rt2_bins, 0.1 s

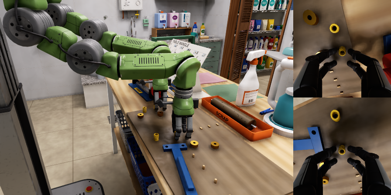R 490 -356 29, 0 0 -100, 35 94 0, 27, tips 18 -21 147, 18 21 146, -18 22 147, -18 -21 146. L 516 -125 28, -1 -1 -100, 34 94 -1, 27, tips 18 21 147, 18 -22 147, -18 -21 146, -18 21 147. Base. Camera 147 -877 443, 34 85 -40, 93 -38 -1

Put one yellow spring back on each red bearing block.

0 128 128 128 128 128 128 218 128 129 128 128 127 128 128 127 128 128 129 128 128 128 128 128 128 128 221 128 127 128 128 129 128 128 129 128 128 127 128 128 128 128
